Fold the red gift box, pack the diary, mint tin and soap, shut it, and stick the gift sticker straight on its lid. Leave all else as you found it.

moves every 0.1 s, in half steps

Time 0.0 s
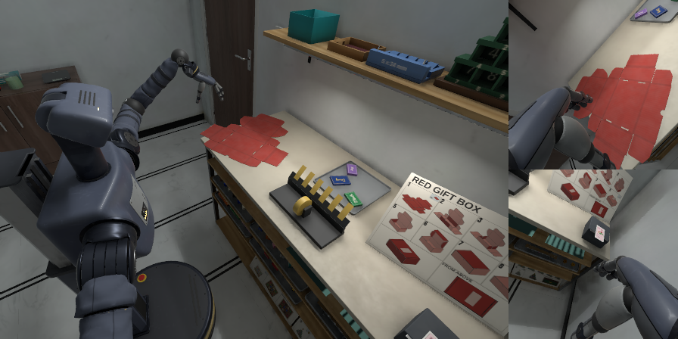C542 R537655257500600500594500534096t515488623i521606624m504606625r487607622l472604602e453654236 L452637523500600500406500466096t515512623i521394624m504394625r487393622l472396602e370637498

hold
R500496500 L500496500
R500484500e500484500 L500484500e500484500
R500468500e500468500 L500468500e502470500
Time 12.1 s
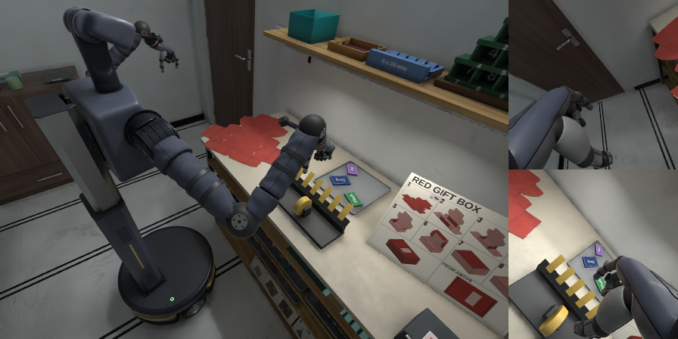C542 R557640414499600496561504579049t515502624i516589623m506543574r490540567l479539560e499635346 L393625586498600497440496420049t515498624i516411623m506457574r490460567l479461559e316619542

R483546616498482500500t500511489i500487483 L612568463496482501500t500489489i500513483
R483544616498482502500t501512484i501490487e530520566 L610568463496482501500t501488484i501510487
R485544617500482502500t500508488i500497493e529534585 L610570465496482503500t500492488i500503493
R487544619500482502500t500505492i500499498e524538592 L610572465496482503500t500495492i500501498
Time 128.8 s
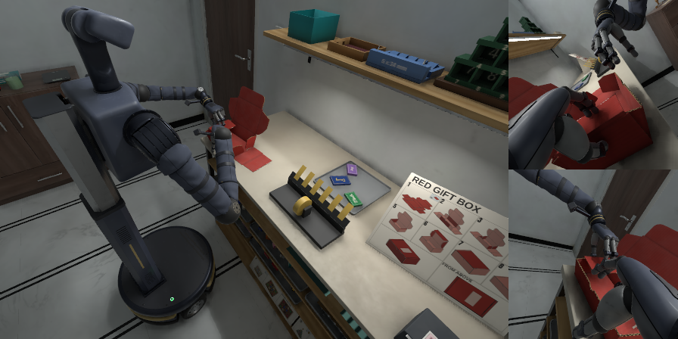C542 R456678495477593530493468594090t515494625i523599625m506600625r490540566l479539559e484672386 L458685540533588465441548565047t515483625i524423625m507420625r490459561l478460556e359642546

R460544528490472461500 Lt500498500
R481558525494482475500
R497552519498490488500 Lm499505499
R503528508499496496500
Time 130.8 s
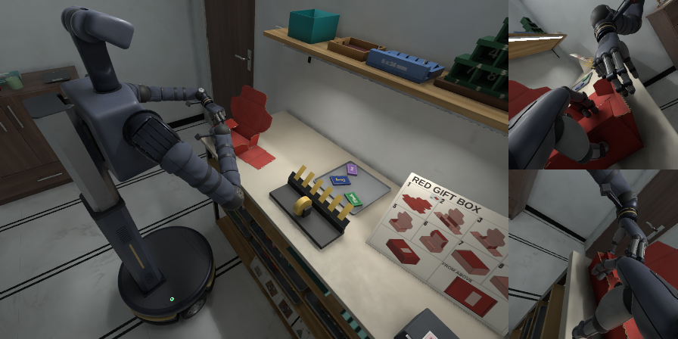C542 R457689505493597523471476593088t515494625i523599625m507596625r490540566l479539559e486671398 L459685540533587465441549564048t514485625i523423625m506421625r490459563l479461557e360642545

Rm496508499 Lr500500497l500500498
Rm495508499 Li500503500r500499497l500500498
Rm495508499 Ll500500499
R510486499500502498500t500507500i500490501m499494500 Lr499499500
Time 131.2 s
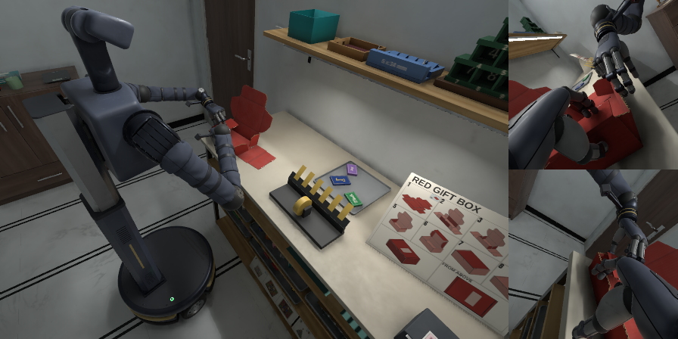C542 R457689504493597523471476592089t515494625i523599625m507597625r490540566l479539559e486671398 L459685540533587465441548564048t514484624i523423625m505421625r490458559l479460554e360643545

R514458486499498496500t500511500i500487501m500489500 L500514500503498504500
R536438483501498490500i500488500
R567438488499498482500t500509500i500490500m500488500 L500512500501498504500
R594452496500500476500t500510500i500490500m500488500 L502512502501498504500
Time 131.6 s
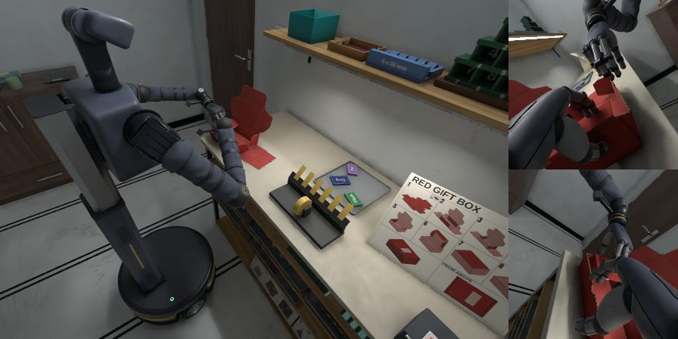C542 R465678502501597524467478592064t515506625i523584626m506586626r490540566l479539559e493665397 L459685540534588465440548564048t514484624i524423625m506421625r490458560l478460554e360642545

R609472498500502474500t500509500i500489500m500488500 L502510502501496504500
R608494492502502471500t500509500i500494500m500495500
R606508490502502469500t500509500i500494500m500495500 Lr500500499
R582526492500502476500t500502499i500496499m500497499
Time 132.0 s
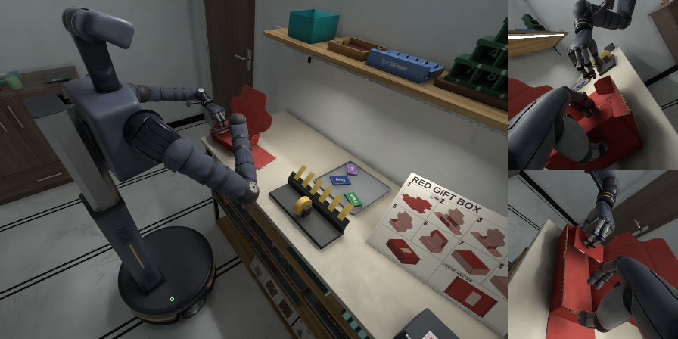C542 R488675500521595524465484592042t515517625i523574626m506575626r490540566l479539559e500658393 L459685540533588465439548563047t514484624i524423625m506421625r490458560l478460554e360642545

R546548495500500486500t501513497i500490498m500489497r500500498l500501499 Ll500499499
R518562497t500502500i500498500m500499500r499500500l500500501
R506564501t501513498i500495499m500495499r500500499l500500499
R502550502t499497501i500504501m500504502r500500501l500500501
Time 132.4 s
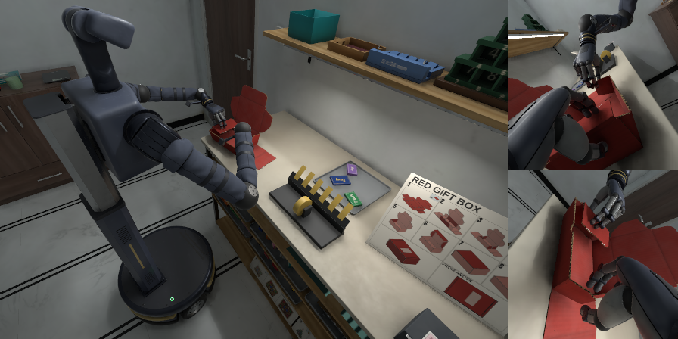C542 R495687499527593524464487592029t515525624i523568625m506569624r490540565l478539559e499659389 L459685540533588465439548563047t514484624i524423625m506421625r490458559l478459553e360642545

R500524500m500502501 Lr500500499
R500506500
hold
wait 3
R500498500
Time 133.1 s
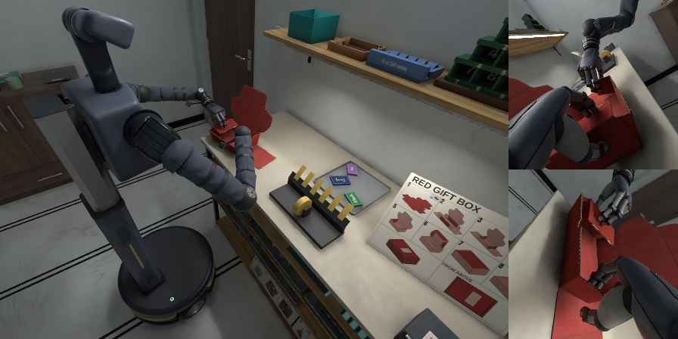C542 R494690499527593524464486592034t515522624i523571626m506571625r490540566l478539560e498660388 L459685540533588465439548563047t514484624i524423625m506421625r490458558l478459553e360642545

R498498500
hold
hold
hold
R505500503500496500500t500506500i500495500m500495500
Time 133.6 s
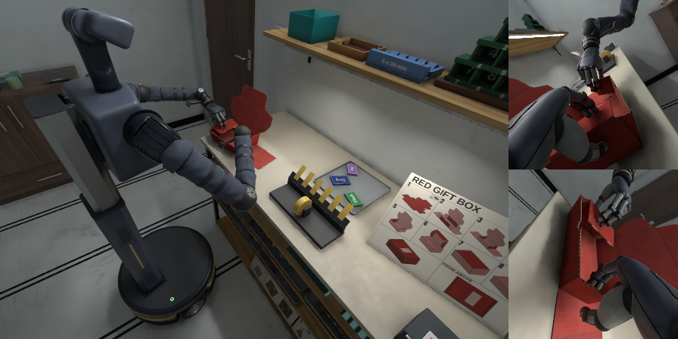C542 R494689499527593524464486592034t515522624i523571626m506571625r490540566l478539560e498660388 L459685540533588465439548563047t514484624i524423625m506421625r490458558l478459553e360642545

R505500505500492500500
Ri500494500m500495500
Rt500504500i500494500m500495500
Rt500504500i500494500m500495500
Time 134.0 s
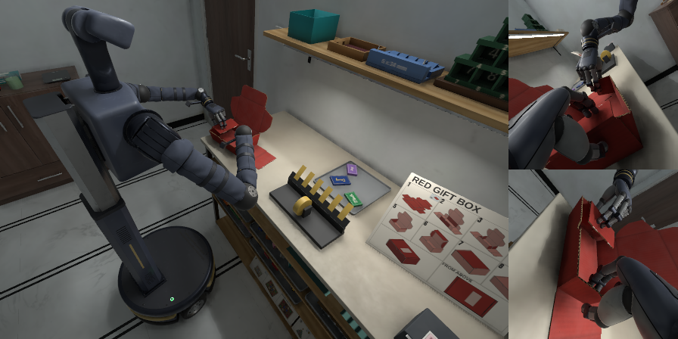C542 R494689500526593525460486591021t515528624i523564626m506565626r490540566l478539560e499659389 L459685540533588465439548563047t514484624i524423625m506421625r490458558l478459553e360642545

Rt500504500i500494500m500495500
Rt500504500i500494500m500494500
Rt500504500i500494500m500495500
Rt500504500i500494500m500494500
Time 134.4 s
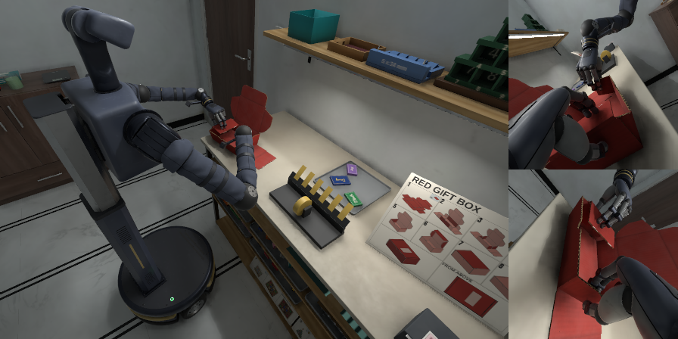C542 R494689500526593525460486591009t515533624i523557626m506558626r490540566l478539560e499659389 L459685540533588465439548563047t514484624i524423625m506421625r490458558l478459553e360642545

R502502500t500504500i500494500m500494500
Rt500505500m500494500
Rt500505500i500497499
Rt500506498i499494498m500497498
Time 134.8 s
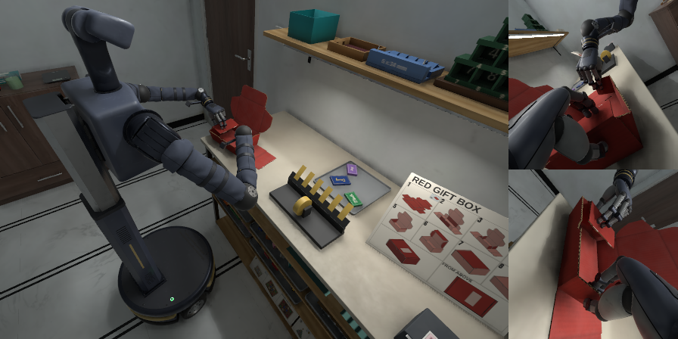C542 R494689500526593525460486591000t515537625i524552626m506552626r490540566l478539560e499659389 L459685540533588465439548563047t514484624i524423625m506421625r490458558l478459553e360642545

Rt502519492i497488495m499491494r500500498l501500498
R501506504500496500500t504531484i495482492m498485490r500500497
R501510508500488500500t505534482i494481491m498484490l501500497
R504512512500482500500i494481491r500500497
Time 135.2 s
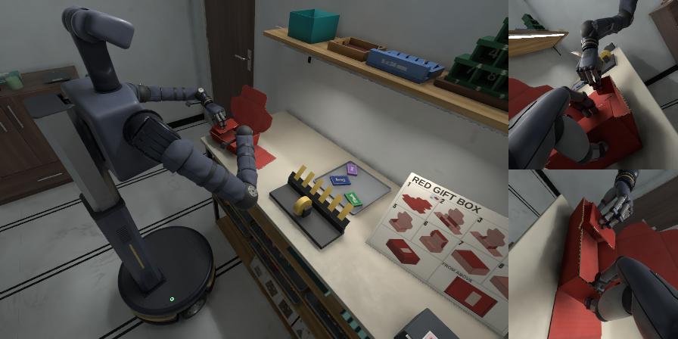C542 R494689501525593527457486589000t515539624i524550626m507551625r490540564l479539557e499659389 L459685540533588466439548563047t514484624i524423625m506421625r490458558l478459553e360642545

R506516513500478500500r500500497l501500497
R508520513498476500500r500500497
R504518514498476500500r500500497l500500498 Ll501500499
R501516510500478500500m498483490r500500497l500500498 Lm500506499
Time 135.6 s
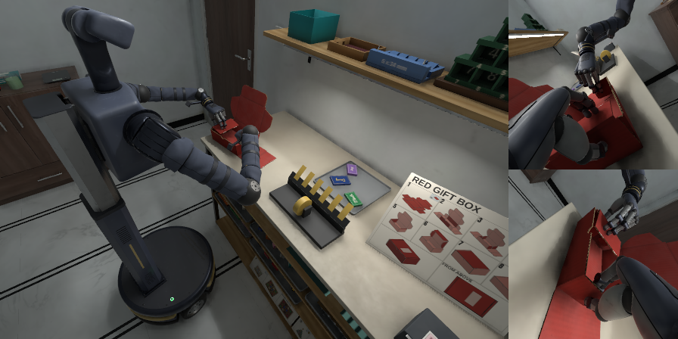C542 R494691503521593530443486581000t515539624i525550626m507551625r490540560l479539554e501656392 L459686540533588466439548563047t514484624i524424625m506421625r490458558l478459553e360642545

R501516508500482500500
R503514506500488500500r500501498l500501498
R503512504 Lt501495500i500502500
hold
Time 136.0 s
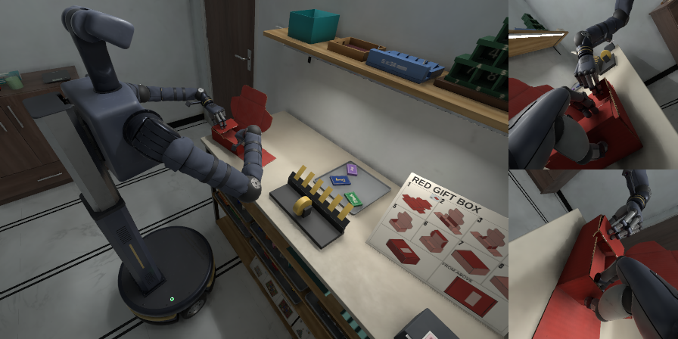C542 R494692505517593533436486575000t515540623i525550626m506552626r491541558l479540552e502656394 L459686540533588466439548563047t514484624i524424625m506421625r490458558l479459552e360642545

Rr499501499l500501499
Li500501500l500500501
Lt501496500m500505500
Ri493480490m498482489r500501499l500501499 Lr500500501
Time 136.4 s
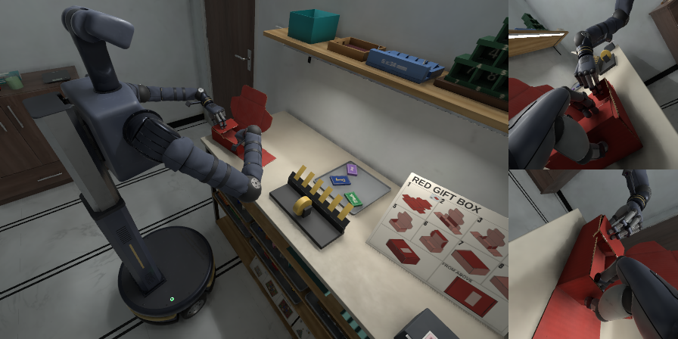C542 R494692505517593533436486575000t515540623i525550626m506552626r490541557l478541551e502656394 L459685540533588466439548563047t514484624i524424625m506421625r490458558l478459553e360642545

R502510502 L502512502
R502514502 L506514499r500500501l501500501
R503514504 L508518499502498502500t501497499m500504499r500500501
R503514504498498500500 L508522499t501497500l501501501
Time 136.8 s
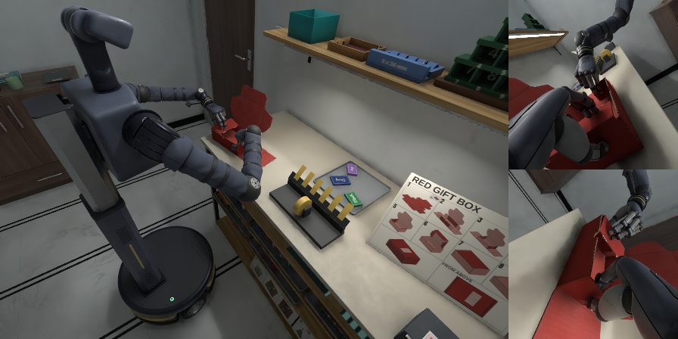C542 R494692505518593533436486575000t514540623i523550626m507552626r490542556l478542550e502656395 L460686540534588467438548563048t515485624i524424625m507422625r490458560l479459554e360643545

L508526497t500495500r500501501e506502499
L508530497t501492500i500502500m499505500
hold
L508528497
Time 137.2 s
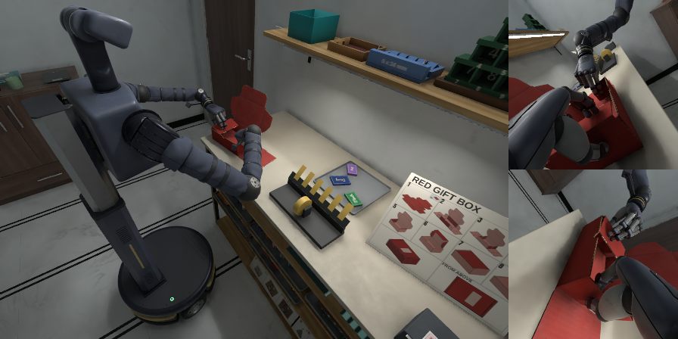C542 R494692505517593533435486575000t514540623i523550626m507552626r490542556l478542550e502656395 L460686540535588466439548563048t515486624i524423625m507422624r490459560l479460555e360642545

L508528497
hold
hold
R504506499t504517494i498490496m498490495
R504498497t500499500i500499500m500499500
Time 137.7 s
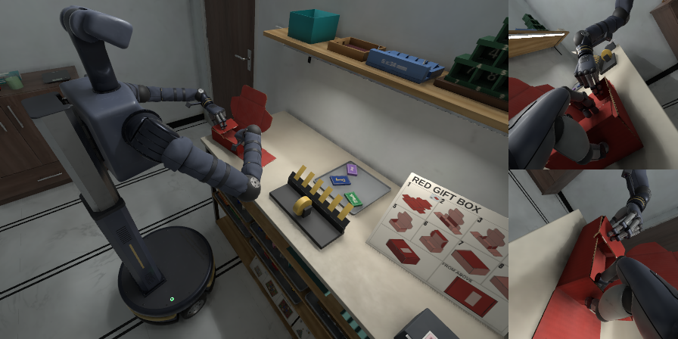C542 R494692505517593532435486575000t514539623i523550626m507552626r490542556l478542550e502656395 L460686540535588466439548563048t515486624i524423625m507422624r490459560l479460555e360642545

R504496497t500499500i500501500m500501500
R506494501t500498499i499504500m501503499
R516486516493500507500t500498499i499505500m500504499
R529480530486500516500t500494500i501512500m500510500r500499502l500499501
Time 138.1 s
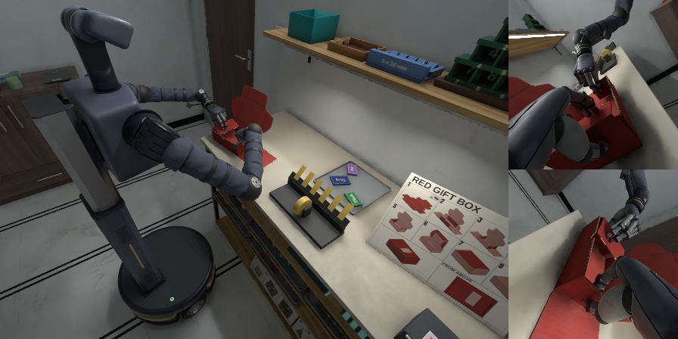C542 R494691504517593531435486575002t514536624i523551626m507554625r490542556l478542550e503655396 L460687539535587466439549563048t515485624i524422625m507421625r490459560l479460555e361643545

R534484537483500521500t501485500i501521499m500515500r500497503l501498505
R534496537481500523500t501487501i501517499r500499506l500499504
R534504537481500523500t501494501i500510499r500499504l501498504
R531510532483500521500i500502500m499502500r500500503l500499504
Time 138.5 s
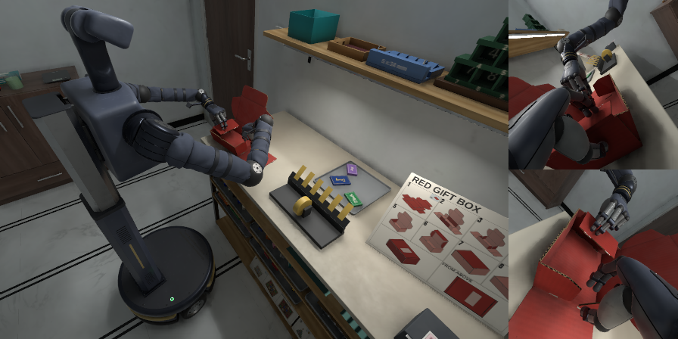C542 R501688512500598518438486577033t515522624i523570625m507569625r490540561l478540555e503650411 L460687539535587466439549563048t515484624i524422625m507421625r490459560l479460555e360643545

R519510521t500502500i500499500r500500502l501499504
R509506509496500503500r500500502
Rr500500502
Rr500500502l500500501
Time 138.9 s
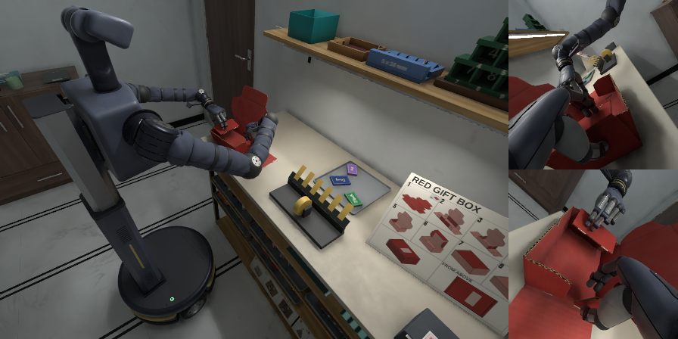C542 R503689514495599513438487577030t515524624i523569625m506570625r490540564l479539559e503649416 L460687539535587466439549562048t515484624i524422625m507420625r490459560l479460555e360643545

Rr500500502
hold
hold
R505504503
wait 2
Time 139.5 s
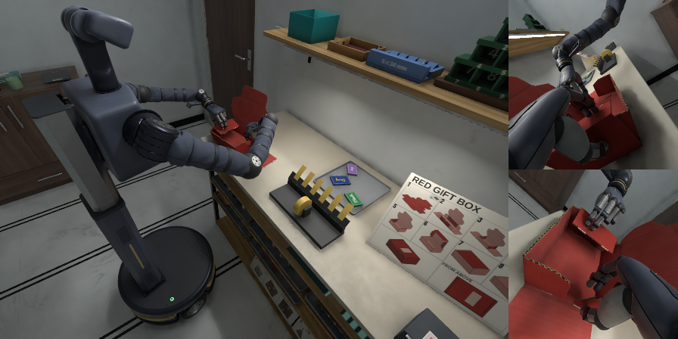C542 R503689515495599513438487577030t515524624i523569625m506570625r490540566l479539559e503649416 L460687539535587466439549562048t515484624i524422625m507420625r490459560l479460555e360643545

hold
R508504499t500505500i500495500m500495500 L502518500
R509506495500502502500 L504512501501502506500
Rt500505500i500495500m500495500 L504512501
Rt500504500i500495500m500495500
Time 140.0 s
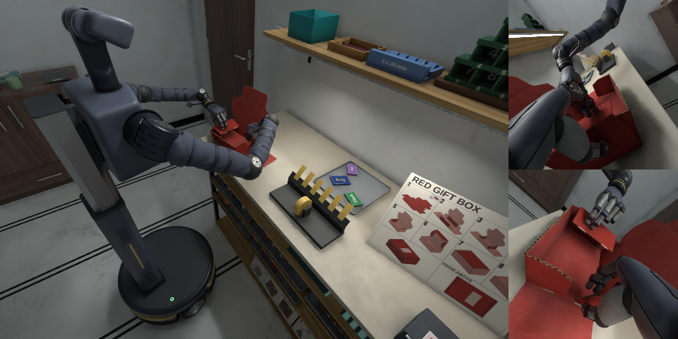C542 R504690514495599513439486578021t515529624i523564625m506565625r490540566l479539559e503649415 L461686539533588465439548563048t515484625i524422625m507420625r490459560l479460555e361642545

R502502500t500504500i500495500m500495500 L500512500502500502500
Rt500504500i500495500m500495500 Lr500499499
Rt500504500i500494500m500495500 Lt500494499
Rt500504500i500494500m500495500 Ll500499499
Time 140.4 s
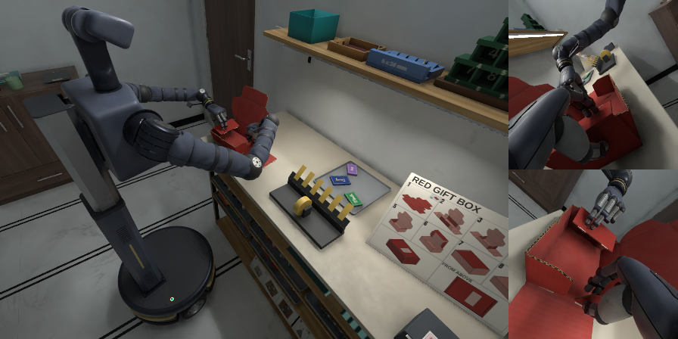C542 R504690514495599513439486578012t515533624i524559626m506559626r490540566l479539559e503649415 L461686539534588466439548563048t515484625i524422625m507420625r490459560l479460555e361642545

Rt500505500i500494500m500495500
Rt500505500i500494500m500494500
R500502500t500505500m500495500
Rt500506498i499496498m500497498
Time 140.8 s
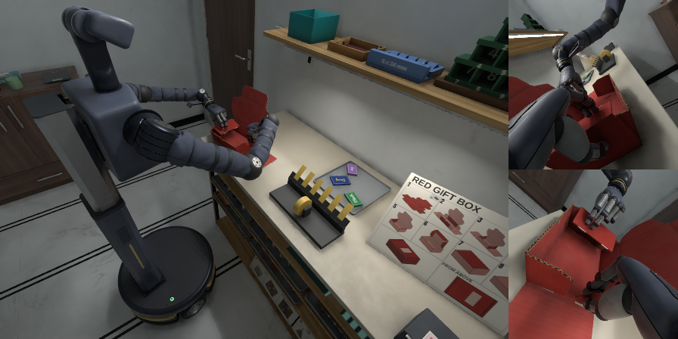C542 R504690514495599513439486578001t515537625i524552626m506554626r490540566l479539559e503649415 L461686539534588466439548563048t515484624i524422625m507420625r490458560l479459554e361642545

Rt502520492i497491495m499491494r500501498l500501498
Rt504531484i496486493m499486491r500500497l501500497
R500500502t505534482i496484492m499484490r500500497l501501497
Ri496483492m500483490r500500497l501501498
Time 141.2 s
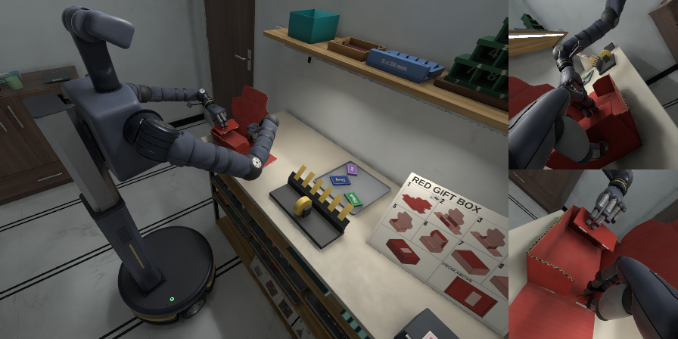C542 R504690513495599513439486578000t514540624i522551625m503553625r490540563l479539557e503649415 L461686539534588466439548563048t515484624i524422625m507420625r490458560l479459554e361642545

Rr500500497l501500498
R500502500502500498500r500500497l500500498
R497508496505502493500r500500497l500500498
R493514493508502489500
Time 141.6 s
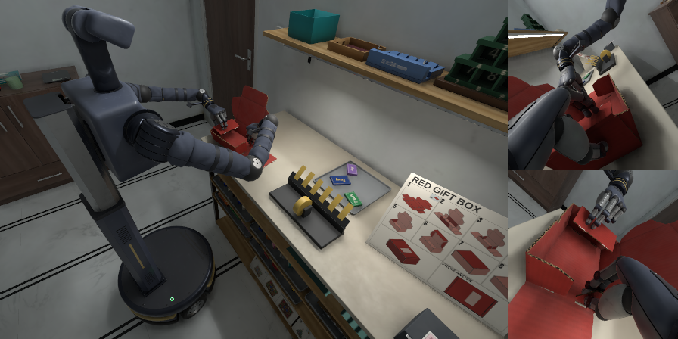C542 R504690514497599515439486578000t515540624i526550625m506553625r490540560l479540554e503650414 L461686539534588466439548563048t515484624i524422625m507420625r490458560l479459554e361642545

R491520491508502487500r500501498l500501498
R488524490508502487500
R488530490510502486500
R488534488508500487500t506532483i493483492r499501498l500501498
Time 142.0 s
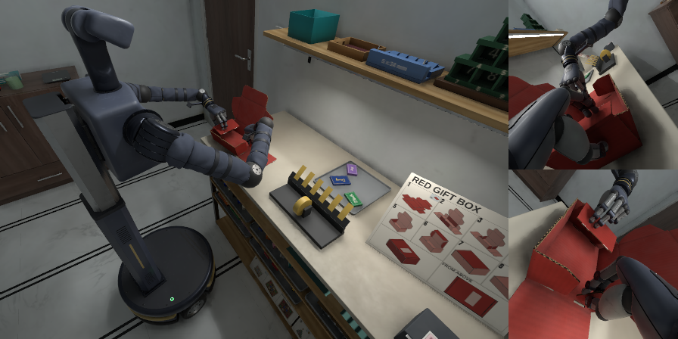C542 R503691513508597524439485578000t514541623i526551625m506553625r490541558l479541552e503652407 L461687539534588466439548563048t515484624i524422625m507420625r490458560l479459554e361642545

R490536487506500487500
R488538490505500491500
R493536491501500494500t508531483r500502499
R493536491
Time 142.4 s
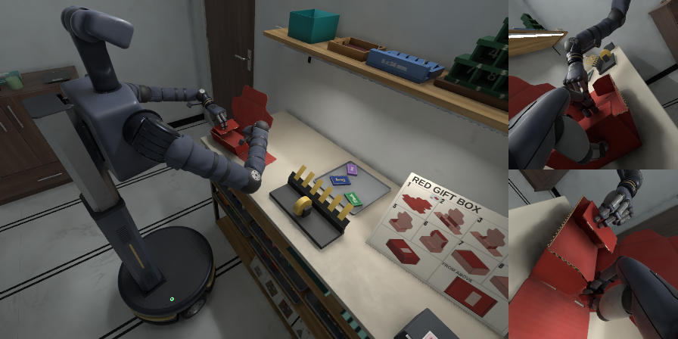C542 R502691512516594531439485578000t510542623i523552626m506554625r490542556l478542551e502654403 L461687539534588466439548563048t515484624i524422625m507421625r490458560l479459554e361642545

hold
Lt499494500m500507499
hold
hold
L500506502
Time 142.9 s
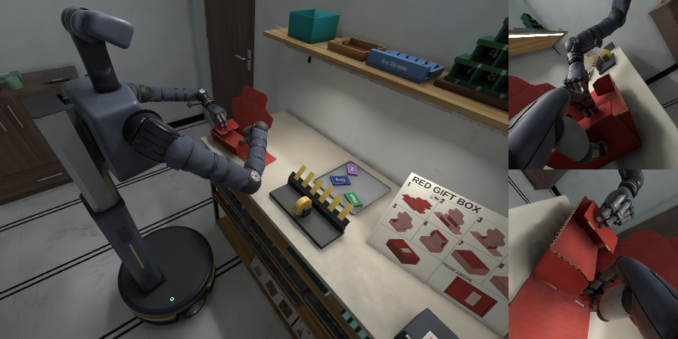C542 R502692512517594531439485578000t509542622i523552626m506554625r490543556l478542551e502655403 L461687539534588466439548563048t514484624i524422625m507421625r490458560l479459554e361642545

L500500502r500500499
L501494504500502502500t500494499i499503500
R504512501500500500500 L501490504t500495499m500504499l500500499
L500488502i500502500m500503500
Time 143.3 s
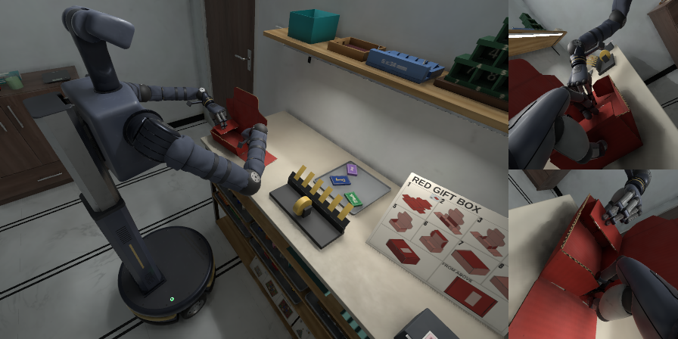C542 R501695511516594530439486578000t511542622i524552626m506554625r490543556l478542551e501655402 L460685540532588466439547564042t514482624i523425625m507425625r490458559l478459553e361642546

R502510500 L500490502t500497500r500500501l500500501
Lt501499500
L502500502r500501503l501501502
Lt501500500i500499500l501501502
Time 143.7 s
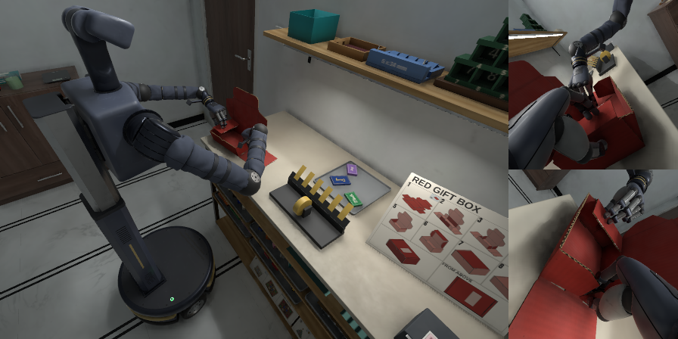C542 R501695511516594530439486578000t511542622i524552626m506554625r490543556l478542551e501655402 L460684540532588466439547564041t514482624i524426625m507426625r490458560l478460554e361641546

Lr500501503l501501502
Ll500500502
Lr500500502
L500502500l500500501
Rt507530484 L496500501l500500501
Lr500500501
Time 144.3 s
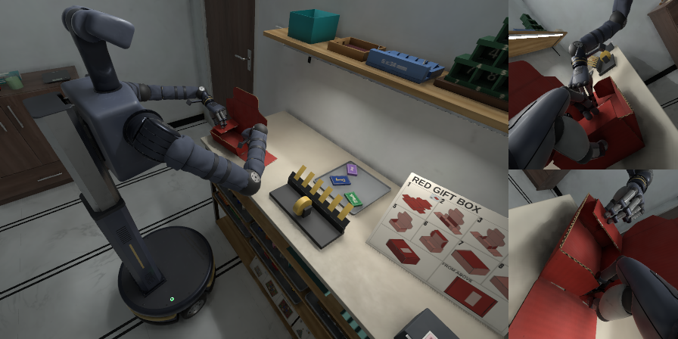C542 R501695511516594530439486578000t511542622i524552626m506554625r490543556l478542551e501655402 L460684540532588466439547564042t515483624i524425625m507426625r490459564l479461557e360641546

hold
hold
hold
L500502500
hold
Ll500500501
hold
hold
hold
Lt501500500
hold
hold
hold
hold
hold
hold
hold
hold
hold
hold
Lt499500500
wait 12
Rt506530485
hold
hold
hold
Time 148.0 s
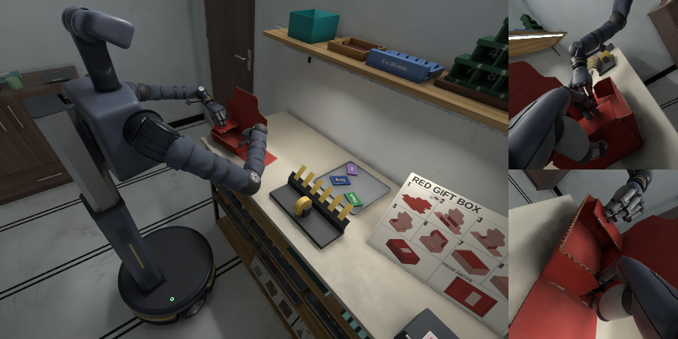C542 R501695511516594530439486578000t510542622i523552626m506554625r490543556l478542551e501655402 L460683539532588466439547564042t515483624i524425625m507426625r490459565l478460559e360641546

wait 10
Rt506530484m499484491
hold
hold
hold
hold
R500512500
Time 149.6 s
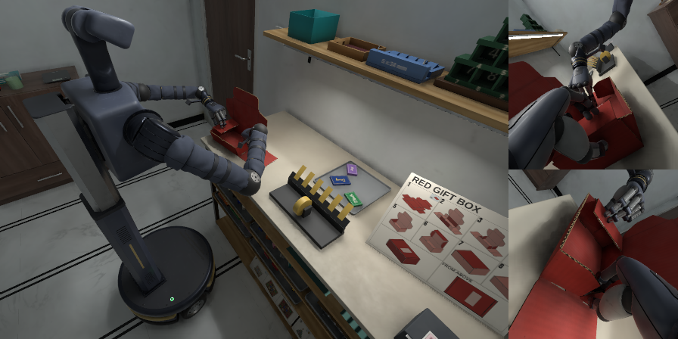C542 R501695511516594530439486578000t509542622i523552626m505554625r490543556l478542551e501655402 L460683539532588466439547564042t515483624i524425625m507426625r490459565l478460559e360641546

R500514498
R500516498
hold
hold
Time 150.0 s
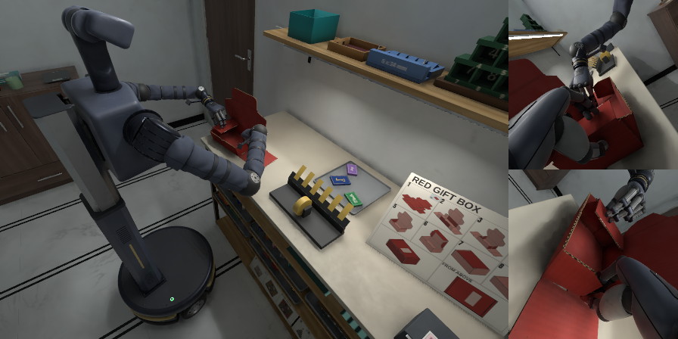C542 R501695511516594530439485578000t509542622i523552626m505554625r490543555l478542551e501656402 L460683539532588466439547564042t515483624i524425625m507426625r490459565l478460559e360641546

R500506500498500500500t505523489i497486493m500487493
R500502500500500500500t502508497i499495498m500495498
R500500500t500499500i499501500m501501500
R502496500t501499500i498504501m501502500
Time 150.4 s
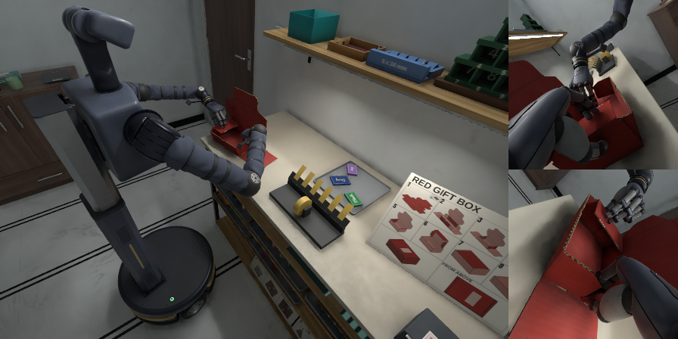C542 R501695511516594531439485578000t508540623i524552626m504555626r490543555l478542551e501656401 L460684540532588466439547564042t515483624i524425625m507426625r490459565l478460559e360641546

R495486491t501498500i500504500m500503500
R487474480500500498500t501497500i500504500m500504500
R481474470t504487501i500515501m501512500r500498504l500498504
R479480469502500498500t505487502i500515500m501512500l500499503
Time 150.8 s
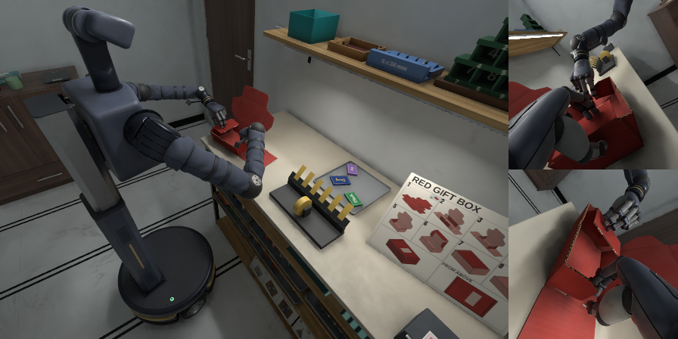C542 R498690506518594531439486578016t511532623i524562626m505564626r490542558l478541553e502655397 L460684540532588466439547564042t515483624i524425625m507426625r490459565l478460559e360641546

R479488467i500511499m501509499r500498507l501498506
R479494469500502498500t503495501i500504499m501503500r500500504l500500503
R487498480r500500502l500500503
R495500493500500500500r500500502l500500502
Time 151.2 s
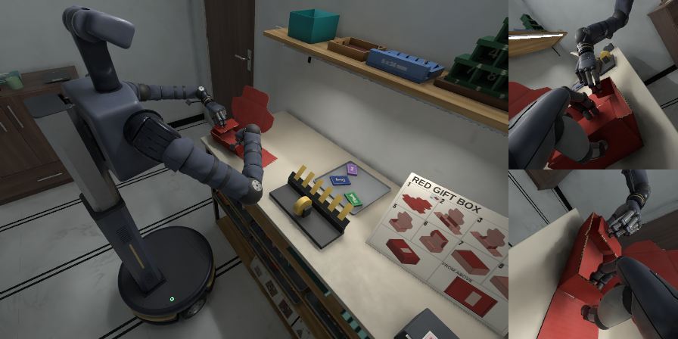C542 R495689501519593531439487578030t514525625i524569625m506569625r490541562l478540557e503655391 L460684540532588466439547564042t515483624i524425625m507426625r490459565l478460559e360641546

hold
Rr500500502
Rr500500502l501500501
hold
hold
R498500500r500499501l500499501
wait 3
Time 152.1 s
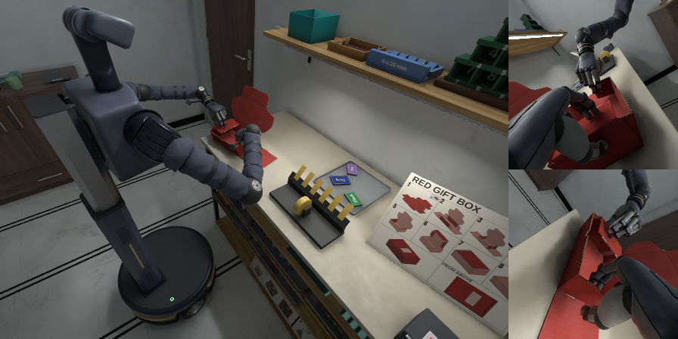C542 R494689501519593531439486578030t514524625i524569625m506569626r490540566l479539560e503655391 L460684540532588466439547564042t515483624i524425625m507426625r490459565l478460559e360641546

R502460500501502504500t501492500i500508500m500508500
R504426499500508512500t501484500i500516500m500516500
R510428499498518531500t500477500i500523500m500523500
R514454498497526549500t500474500i500525500m500526500
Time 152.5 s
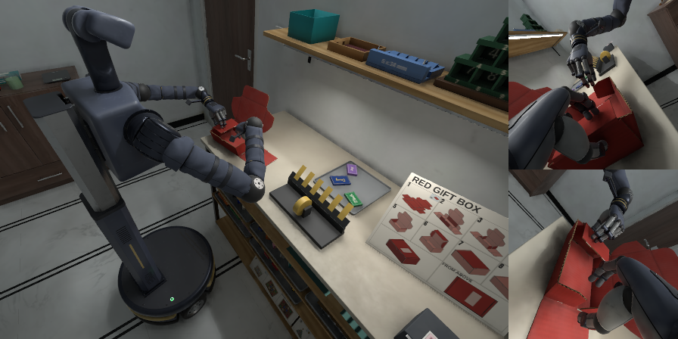C542 R495679501514594531443482580052t515514625i524581626m506581626r490540566l479539560e505652391 L460684540532588466439547564042t515483624i524425625m507426625r490459565l478460559e360641546

R518472497497530559500t500478498i500521498m500522499
R518480497497532561500i500511498
R518486497497534561500i500504499
R516488500497534561500
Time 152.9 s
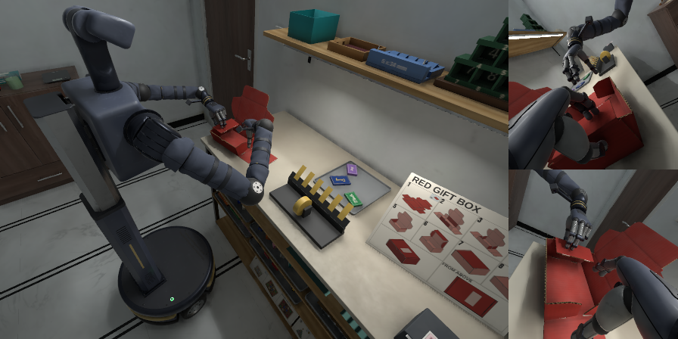C542 R497673500475592530479465591096t515488623i524605624m506606625r490540566l479539560e503654389 L460684540532588466439547564042t515483624i524425625m507426625r490459565l478460559e360641546

R514492502497534561500
R515496504497534561500
R513500508497534561500
R510502511497534561500
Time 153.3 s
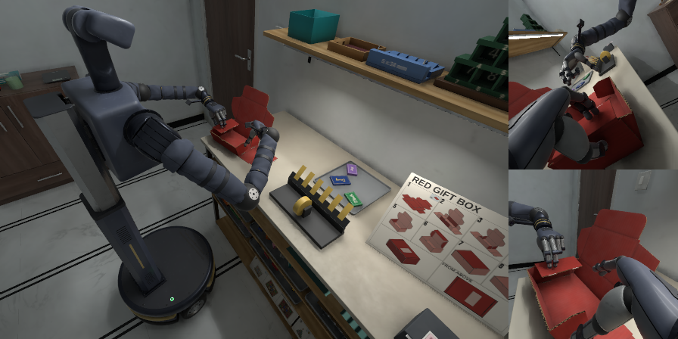C542 R499671502445574538519467592096t515488623i524606624m506606625r490540566l479539560e500658387 L460684540532588466439547564042t515483624i524425625m507426625r490459565l478460559e360641546

R506504513497534561500
R506506513497534561500e480522489
R504510516499534561500e480520491
R504510516499534561500e478522491
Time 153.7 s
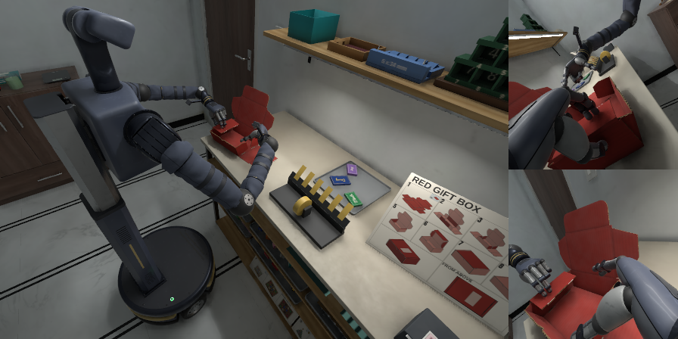C542 R500671505430550551549482585096t515488623i524605624m506606625r490540566l479539560e495663385 L460684540532588466439547564042t515483624i524425625m507426625r490459565l478460559e360641546

R503510518497532561500
R500510516496530557500
R499506510497520535500
R499502504500508512500
